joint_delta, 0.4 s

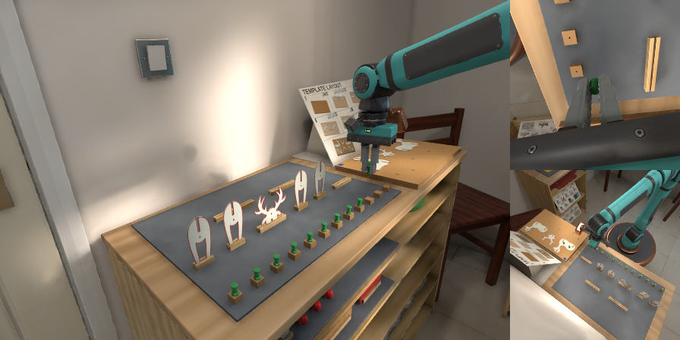R joints 4 -8 116 0 72 66, 561 -31 83, 0 0 -100, 94 35 0, 11. Base. Camera 47 574 377, 83 -43 -35, -48 -88 -6

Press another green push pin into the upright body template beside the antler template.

R571589413497496430489 B500500500
